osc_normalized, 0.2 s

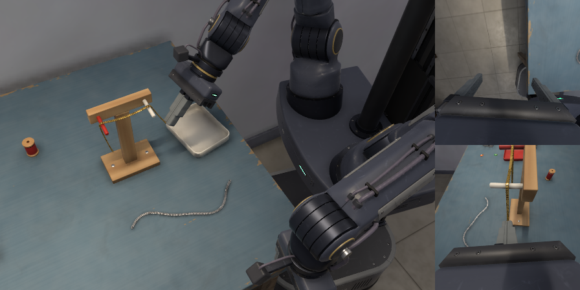R 503 -18 137, 64 25 -72, 36 -93 -1, 0. L 396 412 139, 0 0 -100, 0 -100 0, 110. Camera 634 637 905, -21 -58 -79, -95 30 4

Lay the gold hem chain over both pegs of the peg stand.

[0.053, 0.014, -0.040, -0.002, 0.005, -0.001, 1.00, 0.000, 0.000, 0.000, 0.000, 0.000, 0.000, -1.00]
